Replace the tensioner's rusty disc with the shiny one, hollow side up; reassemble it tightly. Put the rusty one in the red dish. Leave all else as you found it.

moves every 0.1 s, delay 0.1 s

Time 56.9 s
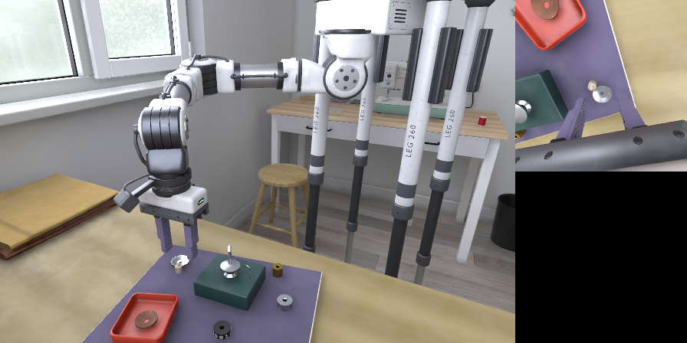C522 R464592374500600500409500541045e464523465

R500512500
R500509499
hold
hold
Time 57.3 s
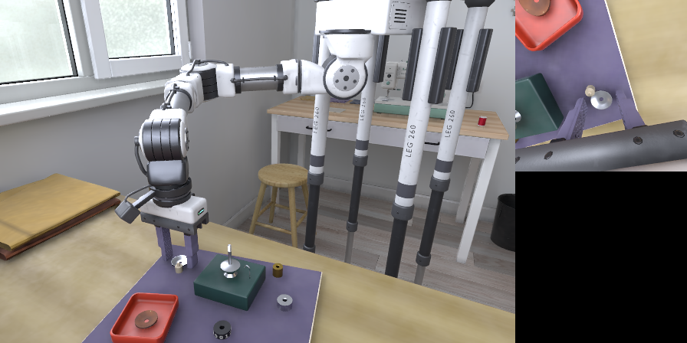C522 R464596374500600500409500541045e464526465

hold
R500500500499500500483
hold
hold
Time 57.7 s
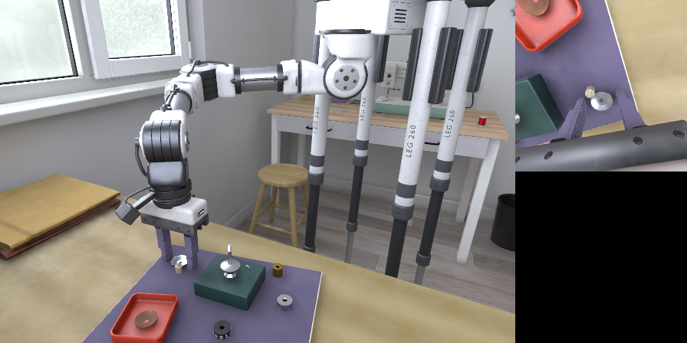C522 R464596374500600500409500541045e464526465

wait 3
R500500500500500500496
hold
hold
R500497500501500500505
R500493500
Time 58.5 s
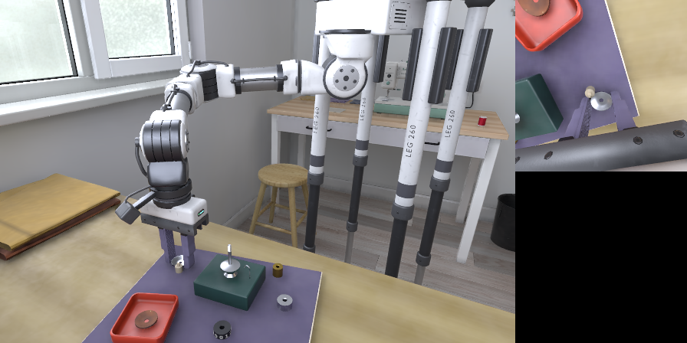C522 R464596374500600500409500541031e464526465

R500487500500500500500
R501481500
R503472499500505500500
R506465496500510500500e501479497
